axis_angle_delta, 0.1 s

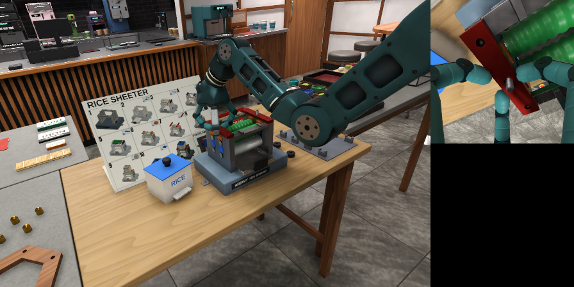R 572 -158 965, -1 0 -100, -100 0 1, 29, tips 0 -22 134, 22 13 136, -18 10 135. Base. Camera 224 445 1311, 44 -75 -48, -88 -47 -7

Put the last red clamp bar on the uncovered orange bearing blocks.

position: 0.0 0.0 0.0; gripper: 1.4; thumb: 0.0 -0.3 0.0; index: -0.4 -0.2 -0.3; middle: 0.0 0.0 -0.1
base: 0.0 0.0 0.0
